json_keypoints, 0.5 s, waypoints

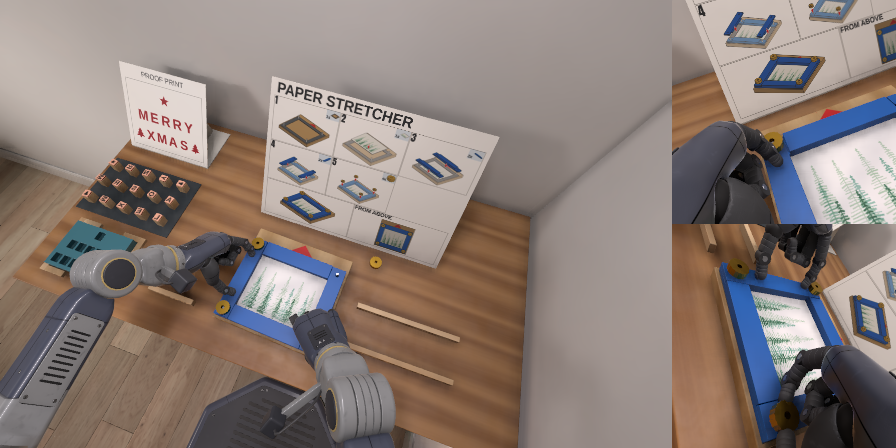R 333 -56 833, 0 1 -100, 70 71 0, 8, tips 11 31 108, 23 64 108, 6 44 69, -10 42 62, -21 41 56. L 412 128 846, -2 -42 -91, -100 3 0, 47, tips 17 -5 124, 15 -90 124, 7 -43 74, -10 -40 66, -21 -39 59. Base. Camera 261 -104 1470, 45 12 -88, 33 -94 4
{"right": {"points": [333.1, -56.3, 953.4, 323.2, -65.6, 833.4, 342.9, -45.8, 833.5], "thumb": [11.2, 31.3, 107.6], "index": [23.1, 63.9, 108.3], "middle": [6.2, 44.4, 69.3], "ring": [-10.1, 41.9, 62.4], "little": [-21.3, 41.1, 56.0]}, "left": {"points": [414.3, 178.6, 955.0, 378.8, 128.7, 846.6, 445.7, 126.6, 846.3], "thumb": [16.9, -5.0, 124.0], "index": [14.7, -90.4, 124.0], "middle": [6.6, -43.4, 73.7], "ring": [-10.3, -40.3, 65.7], "little": [-21.4, -39.3, 59.5]}, "base": [0.0, 0.0, 0.000]}

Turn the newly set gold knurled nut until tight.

{"right": {"points": [333.8, -55.1, 952.7, 322.2, -66.2, 832.7, 345.4, -42.8, 832.8], "thumb": [17.4, 26.9, 106.9], "index": [18.0, 67.6, 107.5], "middle": [6.3, 44.4, 68.5], "ring": [-10.1, 41.8, 61.9], "little": [-21.3, 41.1, 55.6]}, "left": {"points": [410.4, 177.5, 946.7, 372.8, 128.1, 837.9, 444.4, 125.6, 837.9], "thumb": [10.4, 0.3, 123.3], "index": [14.8, -88.6, 124.1], "middle": [6.6, -43.4, 73.8], "ring": [-10.4, -40.4, 65.6], "little": [-21.2, -38.5, 59.5]}}
